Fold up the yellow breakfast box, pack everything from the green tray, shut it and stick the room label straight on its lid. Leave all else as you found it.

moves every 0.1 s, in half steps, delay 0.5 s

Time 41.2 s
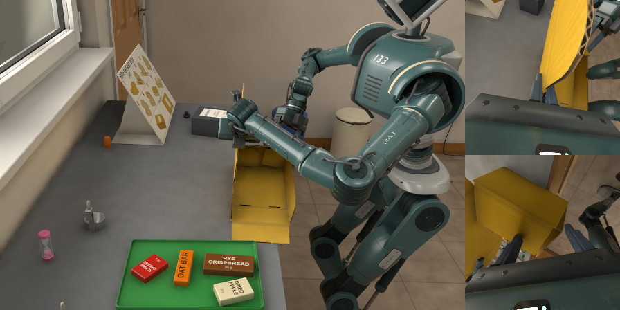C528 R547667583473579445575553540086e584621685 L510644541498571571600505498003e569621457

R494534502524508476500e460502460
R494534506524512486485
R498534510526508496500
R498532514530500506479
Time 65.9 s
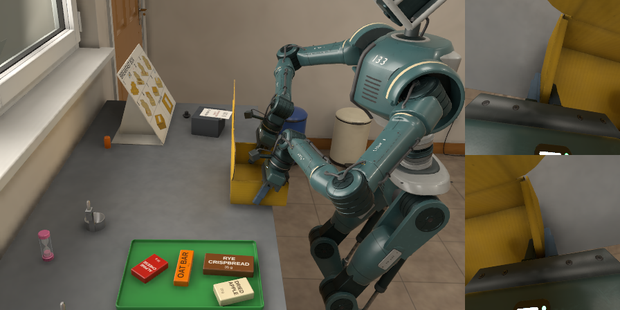C528 R523684592459591499499501600009e558614664 L525686533459591500498499600010e571631462

hold
B503504500
B508511500
B514518500
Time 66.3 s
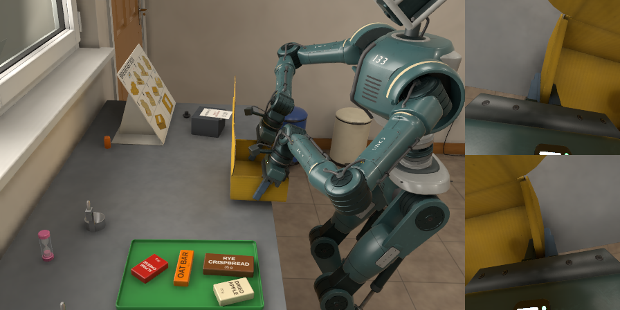C528 R523682593459591498499502600009e558613666 L525683534459591500498500600009e570631463

B518525501
B522529501
B524532501
B525532500
B524531500
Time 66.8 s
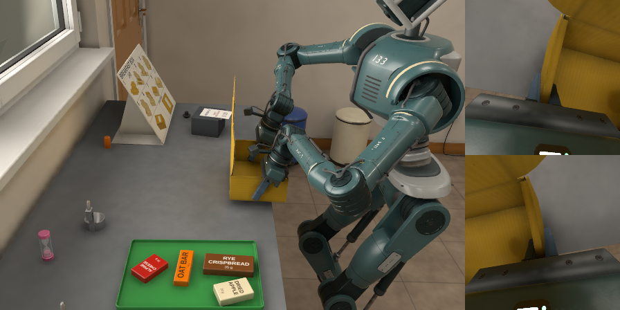C528 R522682591459591498499502600009e557613664 L524683532459591499498500600009e569631461

B521528500
B517524501
B513517501
B508510500
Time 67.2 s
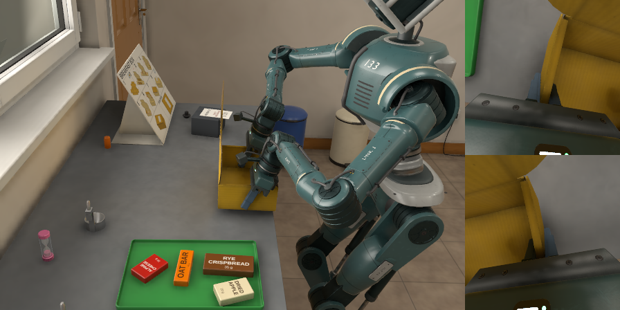C528 R513682579459591498499501600009e548613651 L515683520459591499498500600009e560631448

hold
hold
hold
hold
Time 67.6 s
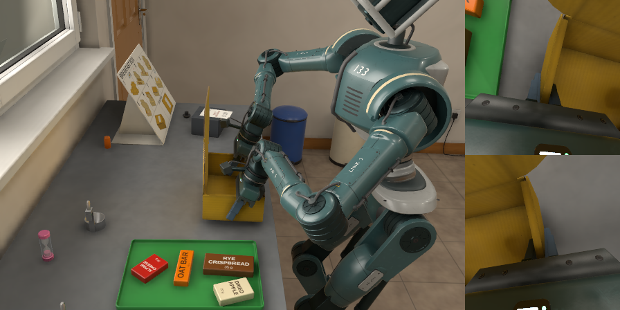C528 R504682566459591498499501600009e539613638 L506684507459591499498500600009e551631436

hold
R498506500 L498506500
R498514500 L494514500
R498518498 L496518500
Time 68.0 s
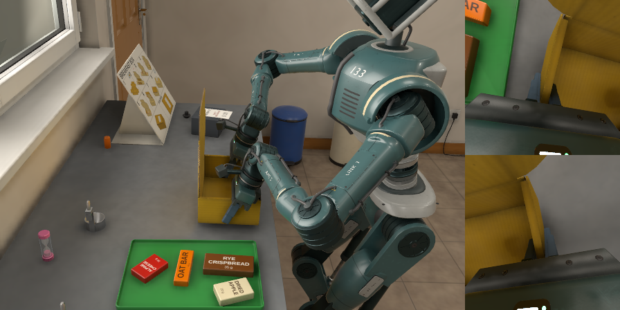C528 R502682563459591498499501600009e536613636 L504683504459591499498500600009e549631433

R500518498 L498516498
L498510500
R502504500
hold
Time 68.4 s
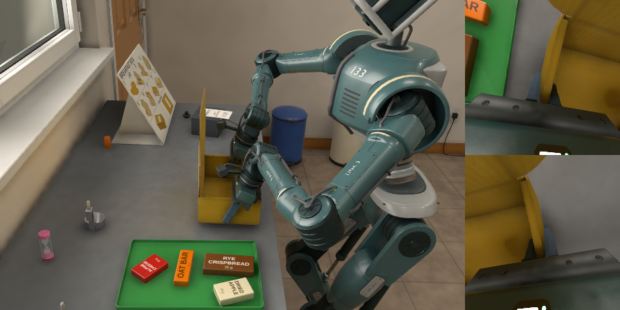C528 R502683563459591498499502600009e537613636 L504684504459591499498500600009e549631433

hold
R500500500500500500513 L498500500500498502513
hold
hold
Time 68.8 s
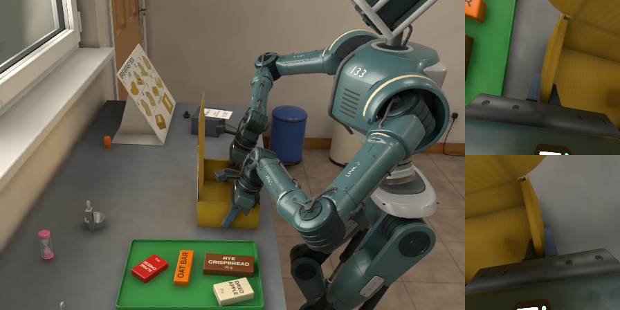C528 R501686563459591498499502600009e537615635 L503687504459591499498500600009e550632434

hold
R500492500500500500512 L500492500500500502512
R500474500 L502474500
R498440502 L500440500
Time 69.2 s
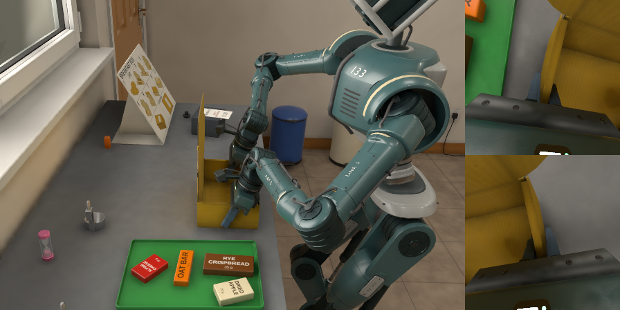C528 R501686563460592498499502600019e537615635 L503687504459591500498500600014e550632434

R498406502e494450510 L500402498
R494396508498488502500 L502402476498500492511
R492406516494466506500 L505434438498502482500
R490418524492446508500 L507468400498506470518
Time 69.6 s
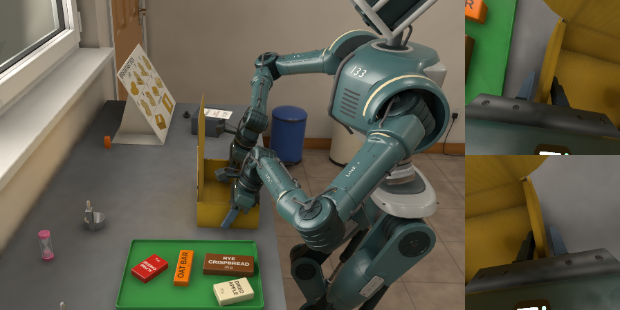C528 R502685563460592498499502600034e537614635 L503685504458591500498499600034e550632433

R488428528490434510500 L510492374498508462500e557448425
R488434530488430510500 L508504362498508460524e559452435
R490436532486432510500 L508508364500506460500e553462451
R492438530486434510500 L509508388500506466500
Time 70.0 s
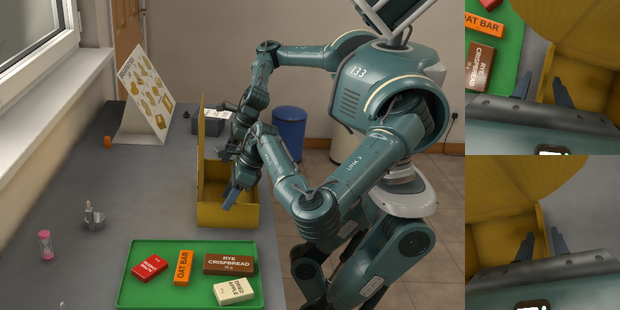C528 R501668564459591496496502600034e537605639 L503669502460592499498500600043e547625431

R492438530488434512500 L505502440
R494438532488432512500 L502500486498500494500
R494434534486430512500
R494432534486428512500 L500502502
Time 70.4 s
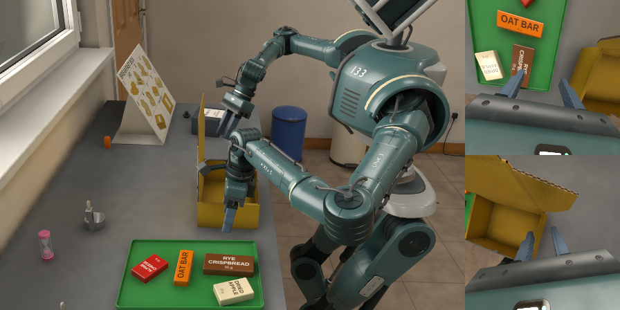C528 R498649571461586467446508584034e551596655 L505665473488599500503500600074e558615417

R492436528486426512500
R480444518486432512500
R446464495492460508500e431494459
R424482477e427492451
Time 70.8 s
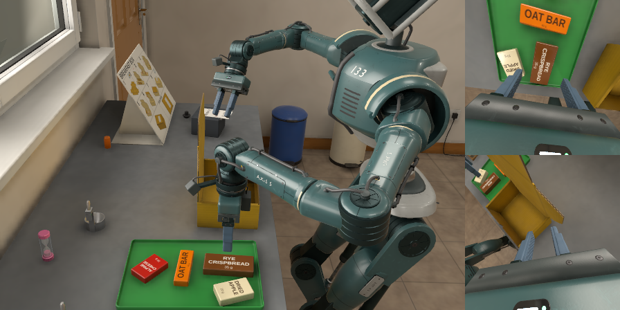C528 R496635578475578443413507548034e563593662 L506666462501600500505500600078e563611413

R448494481e454496467
R482500494e484500488
Re498500498
R500500500500500500500
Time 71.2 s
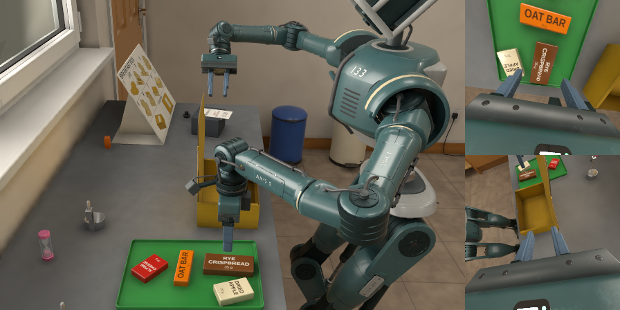C528 R493623584498571430400501504034e559594660 L506666462500600500505500600078e563612413

hold
hold
L502534500
L506568500500498500497
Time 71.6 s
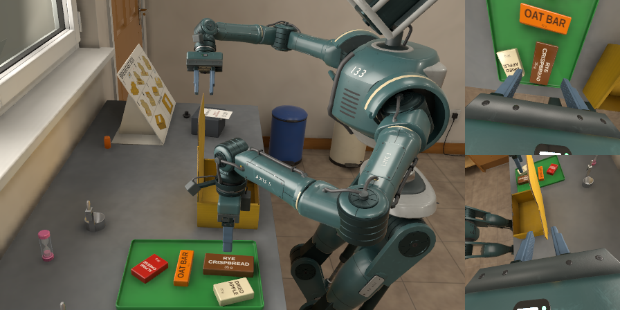C528 R483620581501571429400500499034e549593653 L506666462500600500505500600078e563612413

L506574502
L504564502500498502497
L502558502
L500550500500500500497
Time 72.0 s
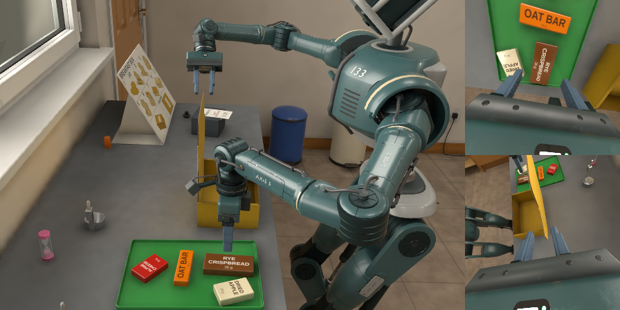C528 R483620581501571429400500498034e549593653 L506667462500600500505500600078e563612413

L500530498
hold
L500500500
L500500500500500500497
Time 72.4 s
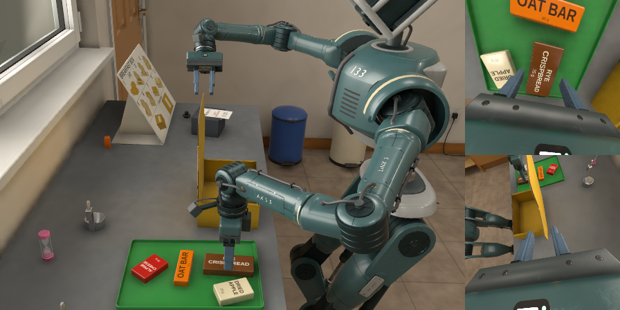C528 R483620581501571429400500499034e549593653 L507682462500600500503500600072e564617414

hold
L500500500500500500497
hold
L500498500500500500497
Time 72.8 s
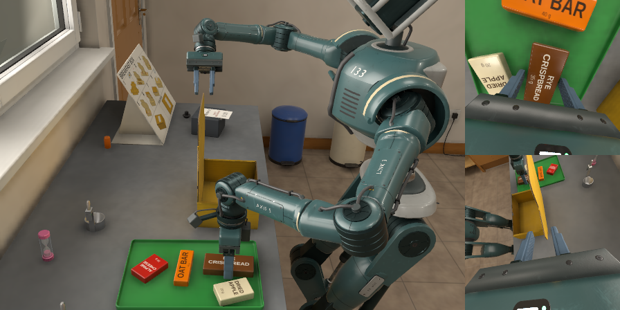C528 R483620581501571429400500499034e549593653 L507687462500600500504500600069e564619415

hold
L500500500500500500497
hold
L500500500500500500497
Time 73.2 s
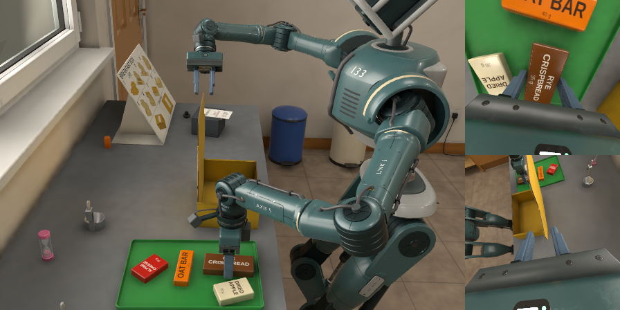C528 R483620581501571429400500499034e549593653 L507687462500600500504500600063e564619415

hold
L500494500
L500466500
L500436500
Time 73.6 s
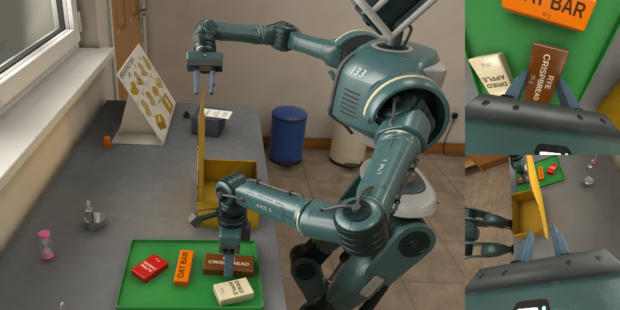C528 R483620581501571429400500499034e549593653 L507687462500600500504500600057e564619415

L500422500e498468490
L500424500e496468492
L500454500
L500484500
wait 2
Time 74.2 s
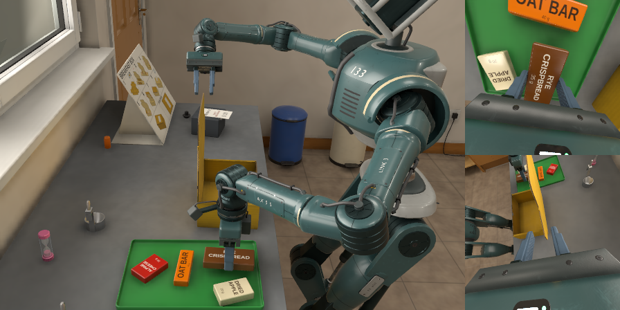C528 R483620581501571429400500499034e549593653 L507680462500600500504500600057e564617414

L498472524
L497448552
L495460592500498500500
L494486624
